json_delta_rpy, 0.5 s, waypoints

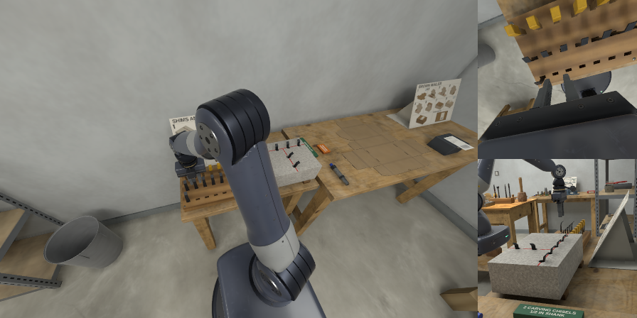R 461 205 114, 0 0 -100, -1 -100 0, 26. Base. Camera 17 132 699, 65 -19 -74, -27 -96 0

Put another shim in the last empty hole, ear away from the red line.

{"arm": {"position": {"x": -17.7, "y": 56.9, "z": -24.7}, "rotation": {"roll": 0.5, "pitch": 0.3, "yaw": 0.0}}, "base": {"forward": -0.1, "left": -0.1, "turn_left": 0.0}}
